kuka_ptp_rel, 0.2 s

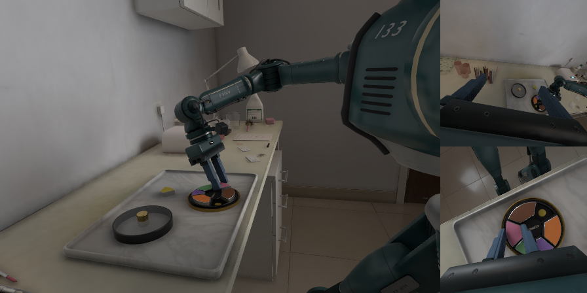R joints 87 33 -101 85 -72 87 -117, 436 -148 43, -37 7 -93, 22 98 -1, 31. L joints 12 105 36 137 97 -59 -131, 381 234 423, 83 -29 -47, -29 -95 8, 110. Torso joints 307. Base. Camera 242 510 332, 26 -93 -27, -96 -26 -6

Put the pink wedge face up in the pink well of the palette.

R: PTP_REL {A1 -0.25, A2 -0.08, A3 -0.08, A4 -0.15, A5 -0.17, A6 -0.22, A7 -0.10}
R: GRIP(22.6)
